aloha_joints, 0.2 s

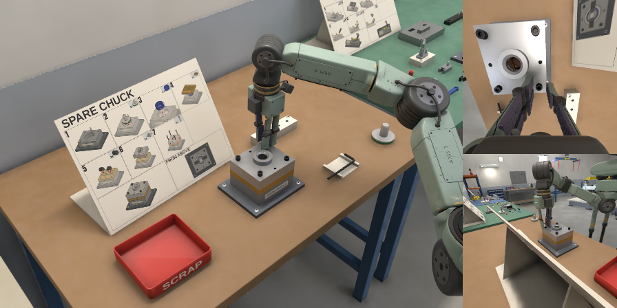R joints 41 117 -86 75 -65 100 131, 789 5 119, 0 0 -100, 100 -6 0, 24. Torso joints 566. Base. Camera 81 730 880, 59 -51 -63, -66 -75 -1
[0.716, 2.038, -1.501, 1.317, -1.130, 1.746, 2.283, 0.20, 0.566, 0.000, 0.000, 0.000]

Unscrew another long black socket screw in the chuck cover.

[0.720, 2.056, -1.532, 1.323, -1.105, 1.721, 2.556, 0.20, 0.565, 0.000, 0.000, 0.000]
